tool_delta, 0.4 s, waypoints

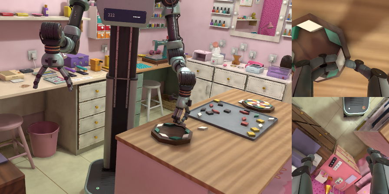R -365 387 1149, 0 100 0, 100 0 5, 126, tips 0 -75 146, 12 74 147, -12 74 147. L 228 582 1305, 0 100 0, 64 0 77, 16, tips 0 18 130, 12 -15 131, -12 -15 131. Base. Camera 629, 3 33 94, 100 -8 0

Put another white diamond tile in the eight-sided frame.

R500500500 L499500517500500500485t500491495i500507497m500507497 B500500500
